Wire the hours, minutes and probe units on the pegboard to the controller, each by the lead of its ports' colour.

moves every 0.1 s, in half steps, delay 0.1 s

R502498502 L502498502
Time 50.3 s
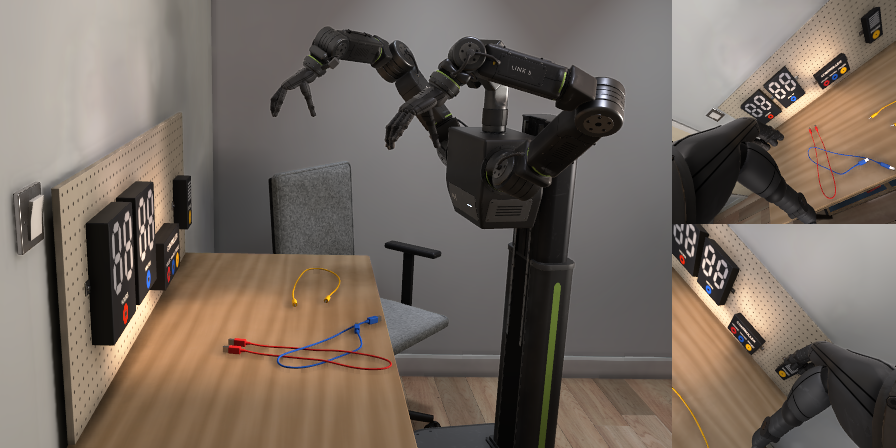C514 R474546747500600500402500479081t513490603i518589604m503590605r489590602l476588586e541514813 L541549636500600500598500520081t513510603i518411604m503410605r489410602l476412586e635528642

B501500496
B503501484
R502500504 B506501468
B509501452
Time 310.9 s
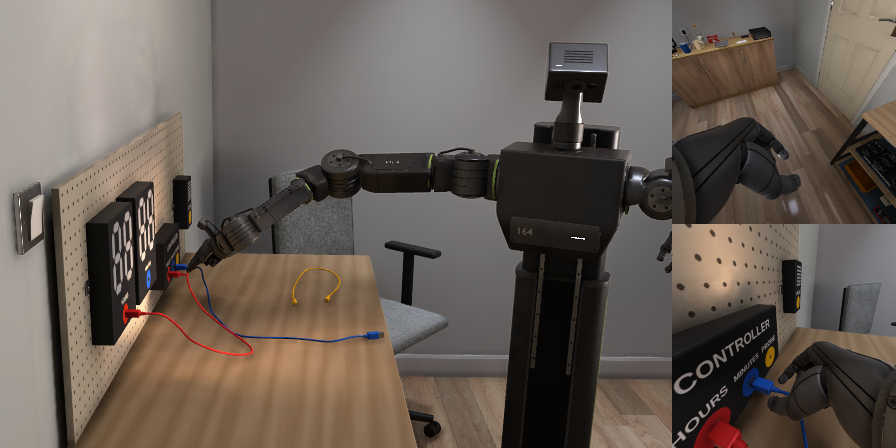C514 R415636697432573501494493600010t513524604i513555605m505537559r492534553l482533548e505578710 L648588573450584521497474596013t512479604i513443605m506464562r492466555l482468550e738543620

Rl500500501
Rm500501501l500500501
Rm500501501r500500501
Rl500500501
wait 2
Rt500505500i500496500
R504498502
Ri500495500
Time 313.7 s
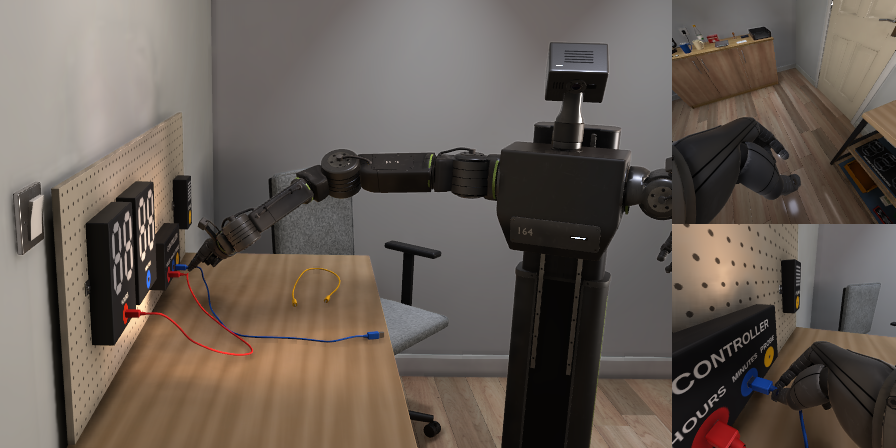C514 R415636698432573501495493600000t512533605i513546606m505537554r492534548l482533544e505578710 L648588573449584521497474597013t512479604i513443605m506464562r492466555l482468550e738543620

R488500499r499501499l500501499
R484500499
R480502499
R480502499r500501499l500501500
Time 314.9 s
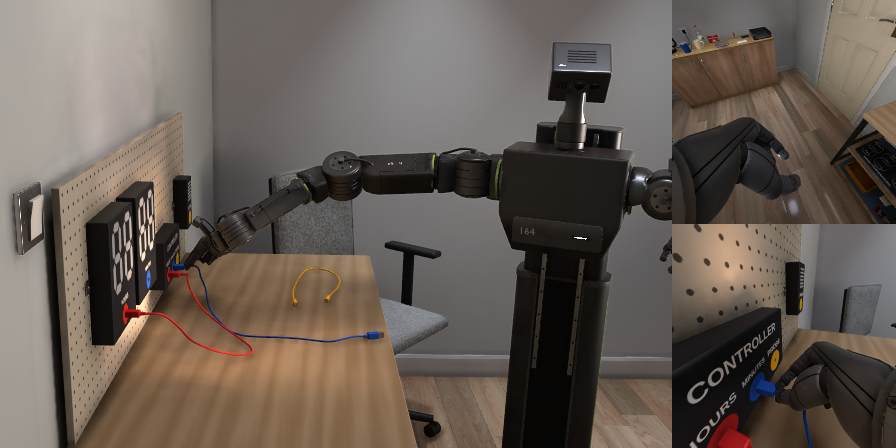C514 R413635697432573502495493600000t507534604i514545606m505538552r491536547l482535543e505579705 L649588573449583521497474597013t512479604i513443605m506464562r492466555l482468550e738543620

R492508502t509526487i506473485m500500501r500500501
R498508502t507512495i503487494m500499504r500499503l500500501
R504508502t506494500i500505499m500499507r500498507l500499504
R506506502t505488500i499512499m500499508r500499505l501498504
R504504502t504487500i498513499m500499506l500499503
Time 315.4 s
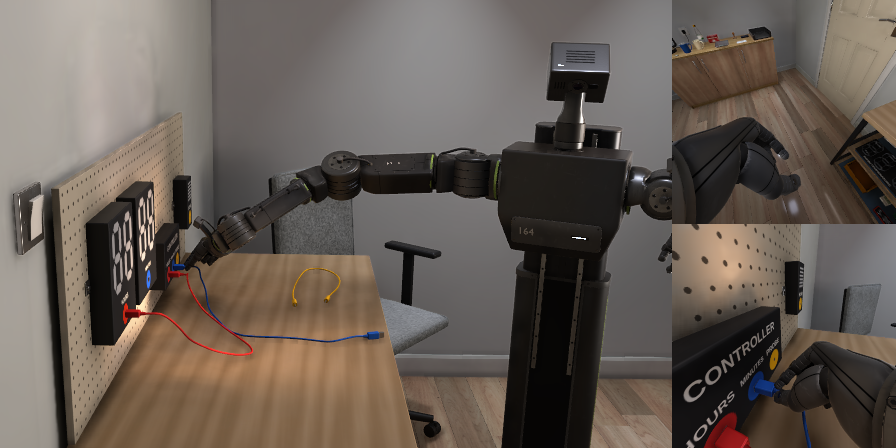C514 R413635697432573502495493600000t508533604i515546606m505537555r492535548l482535543e505579707 L648589573449584521497474596013t512479604i513443605m506464562r492466555l482468550e738543620

Ri497512499r500500502
Rt500496500i499504500m500500502l500500501
Ri499500501r500500502l500500502
Ri500498501
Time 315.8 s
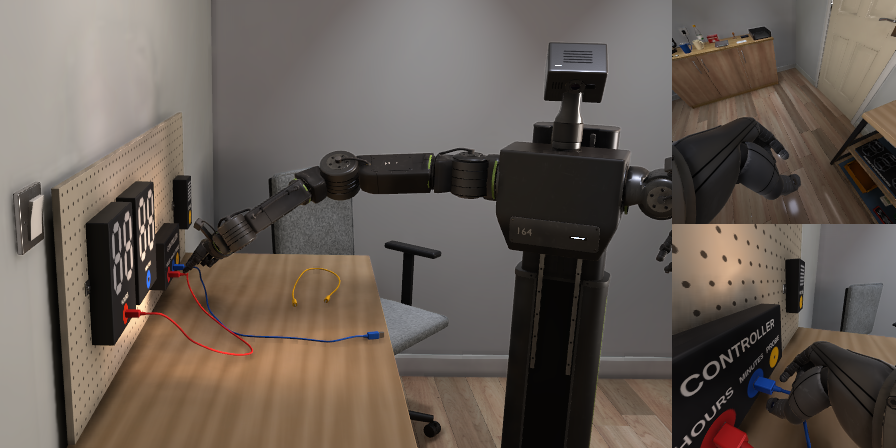C514 R413636697432573501494493600014t513521604i512559604m505536562r492534554l481534547e505579708 L648588573450584521497474596013t512479604i513443605m506464562r492466555l482468550e738543620

Rr500500501
R502498500
Rr500499501l501500501
Rl501499501
hold
R504498502
hold
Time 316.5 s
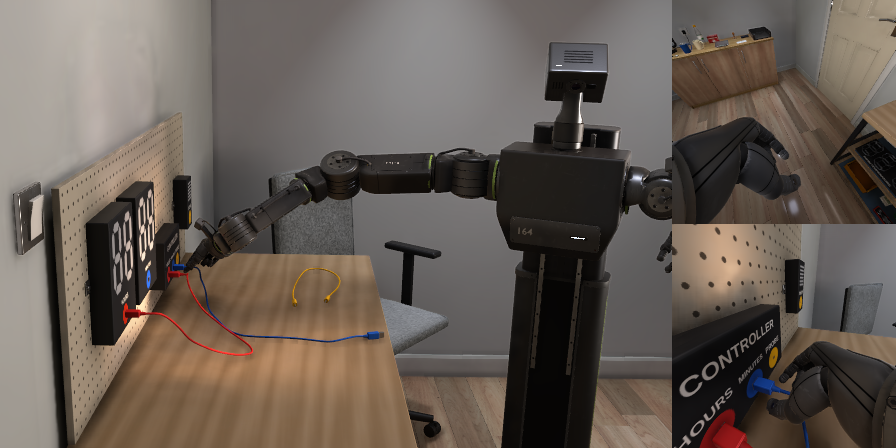C514 R413636697432573501494493600014t513521604i513558605m505536563r492533556l482533550e505579708 L648588573450584521497474597013t512479604i513443605m506464562r492466555l482468550e738543620

R506496502
R508494500
R512490501
R514486501
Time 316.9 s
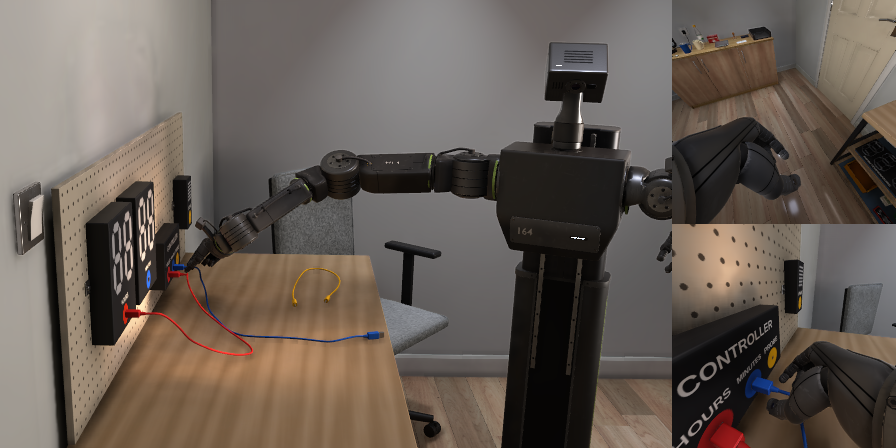C514 R414636698432573501494493600014t513521604i513558605m505536563r492533556l482533550e505579709 L648588573450584521497474597013t512479604i513443605m506464562r492466555l482468550e738543620

R518480501
R520476501
R526478502500494500500
R528480502500484500500
